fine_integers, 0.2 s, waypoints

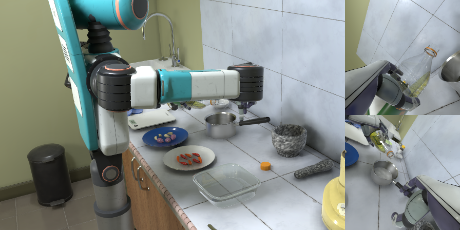R 571 139 148, -1 -1 -100, 56 83 -1, 55, tips 15 12 122, 24 83 123, 6 83 123, -9 32 79, -18 32 70. L 496 452 134, 61 35 -71, -71 -17 -69, 67, tips 27 -6 125, 21 -92 122, 4 -85 124, -18 -79 123, -30 -102 98. Camera -179 -1157 756, 31 88 -37, 93 -37 -9
57120,13904,14829,-9218,-29979,109,5536,1525,1237,12184,2409,8270,12314,642,8275,12279,-909,3159,7883,-1833,3204,7038,49563,45176,13445,-19455,14094,-4035,6749,2729,-630,12475,2056,-9247,12164,380,-8511,12427,-1810,-7933,12289,-2982,-10151,9848

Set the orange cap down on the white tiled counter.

57379,17738,15252,-7508,-30488,-65,5554,1525,1226,12183,2404,8303,12310,647,8278,12326,-915,3140,7833,-1805,3234,7104,49549,45173,13577,-19370,14137,-3875,5283,2067,-6689,10484,2159,-7294,12290,455,-6211,11953,-1354,-5613,11873,-2838,-10150,9842
